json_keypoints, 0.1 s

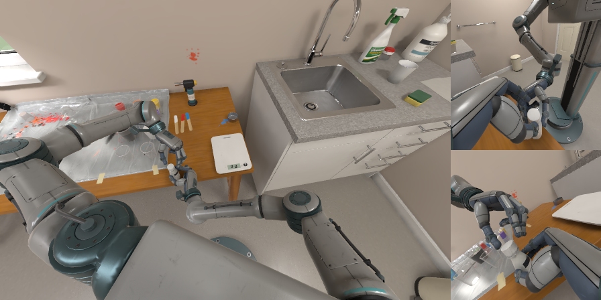R 332 348 810, 7 95 -30, 100 -7 0, 28, tips 16 24 122, 23 66 123, 5 67 123, -8 28 67, -17 31 58. L 342 351 872, -50 -8 -86, -18 98 1, 43, tips 15 -19 122, 24 -76 123, 7 -77 123, -8 -31 78, -18 -32 70. Camera 116 26 1455, 52 21 -83, 37 -93 0
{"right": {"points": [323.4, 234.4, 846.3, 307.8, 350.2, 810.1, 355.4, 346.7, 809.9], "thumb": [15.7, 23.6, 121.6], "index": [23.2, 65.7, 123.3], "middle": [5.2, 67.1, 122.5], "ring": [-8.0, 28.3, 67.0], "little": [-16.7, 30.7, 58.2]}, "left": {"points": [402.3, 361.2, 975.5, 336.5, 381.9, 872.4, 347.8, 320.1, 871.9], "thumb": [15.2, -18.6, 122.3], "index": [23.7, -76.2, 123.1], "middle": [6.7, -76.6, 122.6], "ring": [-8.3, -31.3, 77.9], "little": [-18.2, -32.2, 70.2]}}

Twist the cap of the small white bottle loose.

{"right": {"points": [323.4, 234.4, 843.2, 315.5, 349.6, 806.6, 347.8, 347.2, 806.4], "thumb": [20.6, 65.4, 101.1], "index": [20.7, 40.5, 115.2], "middle": [4.7, 45.8, 112.8], "ring": [-8.0, 28.2, 64.0], "little": [-16.6, 31.5, 57.5]}, "left": {"points": [396.1, 363.0, 969.7, 330.3, 383.6, 866.7, 341.6, 321.9, 866.2], "thumb": [15.2, -18.0, 122.3], "index": [23.8, -76.4, 123.1], "middle": [6.7, -76.3, 122.6], "ring": [-8.3, -31.2, 77.4], "little": [-17.8, -32.4, 70.8]}}
